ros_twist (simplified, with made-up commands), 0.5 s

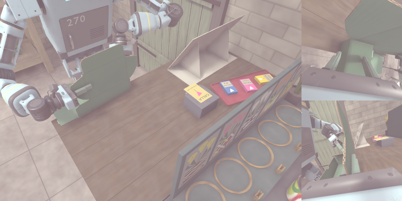R 425 -175 150, -4 100 -1, 100 4 -2, 2. L 355 31 100, 49 -38 -79, 3 -89 45, 64. Base. Camera 1097 -353 736, -54 42 -73, 61 79 0

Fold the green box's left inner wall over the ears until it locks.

right_twist: {linear: {x: 0.000, y: 0.000, z: 0.000}, angular: {x: 0.00, y: 0.00, z: 0.00}}
right_gripper: {position: 0.000}
left_twist: {linear: {x: 0.002, y: -0.021, z: -0.058}, angular: {x: 0.68, y: 0.03, z: -0.01}}
left_gripper: {position: 0.049}
cmd_vel: {linear: {x: 0.000, y: 0.000}, angular: {z: 0.000}}
